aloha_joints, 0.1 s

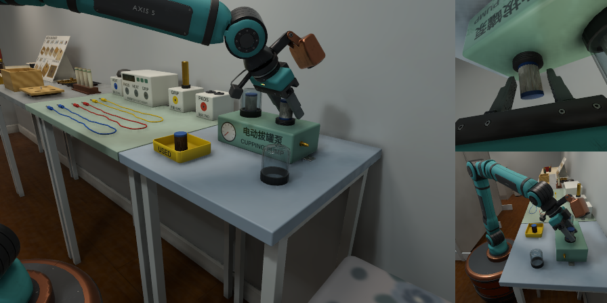R joints 46 4 100 20 41 -31, 622 -514 106, 56 -26 -78, 43 90 0, 54. Camera -52 -805 275, 76 54 -36, 58 -81 1
[0.806, 0.065, 1.744, 0.341, 0.722, -0.548, 0.49]

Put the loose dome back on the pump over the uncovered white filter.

[0.809, 0.052, 1.744, 0.339, 0.736, -0.546, 0.49]
